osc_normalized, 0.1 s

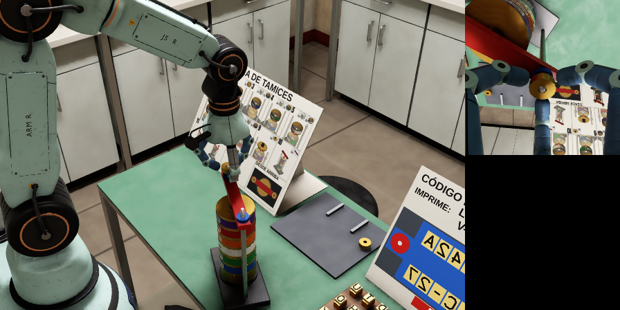R 360 -68 257, 0 0 -100, 38 92 0, 33, tips 0 -24 133, 21 12 133, -21 12 133. Base. Camera -131 -763 922, 47 65 -59, 79 -61 -4

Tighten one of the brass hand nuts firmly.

[0.000, 0.000, 0.000, 0.001, 0.000, 0.309, 0.54, 0.000, 0.000, 0.000, 0.000, 0.000, 0.000, 0.000, 0.000, 0.000, 0.000, 0.000, 0.000]
